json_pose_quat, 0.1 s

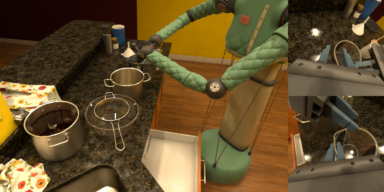R 555 -527 1022, 75 29 -59, 43 -90 10, 8. L 629 -554 1059, 7 -81 -59, -99 -13 5, 38. Camera 1318 665 1799, -43 -66 -61, -84 54 0
{"right": {"position": [0.555, -0.527, 1.022], "rotation": [0.055, -0.865, -0.220, -0.448], "gripper": 0.008}, "left": {"position": [0.629, -0.554, 1.059], "rotation": [0.317, 0.677, -0.580, 0.324], "gripper": 0.038}}

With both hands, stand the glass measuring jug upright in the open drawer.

{"right": {"position": [0.554, -0.527, 1.021], "rotation": [0.058, -0.865, -0.218, -0.448], "gripper": 0.000}, "left": {"position": [0.631, -0.567, 1.040], "rotation": [0.312, 0.678, -0.579, 0.327]}}
